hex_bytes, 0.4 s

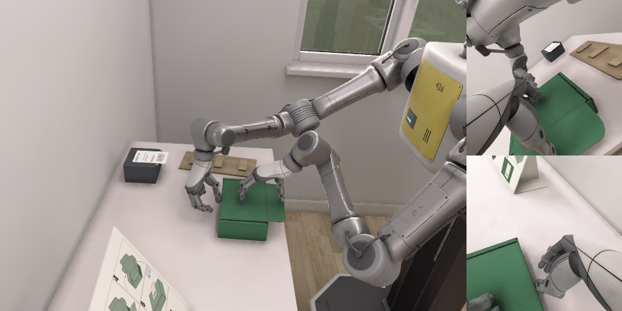R -21 745 907, 48 87 5, -71 42 -56, 21, tips 16 32 134, 25 70 135, 7 69 135, -11 44 71. L 134 717 921, -6 100 0, 100 6 -7, 104, tips 9 10 133, 25 -112 135, 7 -113 135, -11 -113 132. Base. Camera 1598, 3 53 85, 100 -6 0

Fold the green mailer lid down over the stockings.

800800800800800800C748007F37FB8008008008008008008008008008038628A7B097FF7FA000800800800800800800801812801800800800800800800
